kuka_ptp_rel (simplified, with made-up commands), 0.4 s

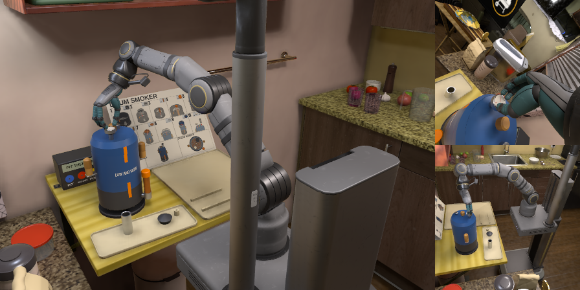R joints -8 37 7 49 32 89 -81, 516 204 315, 0 0 -100, -9 100 0, 17, tips 13 24 104, 20 54 105, 5 53 105. Torso joints 595. Base. Camera -489 519 718, 74 -52 -43, -57 -82 0

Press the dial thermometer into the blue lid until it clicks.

GRIP(7.4)
SET_thumb({thumb_x 0.1, thumb_y 0.9, thumb_z 0.6})
SET_index({index_x 0.0, index_y -0.3, index_z 0.0})
SET_middle({middle_x 0.0, middle_y -0.8, middle_z 0.0})
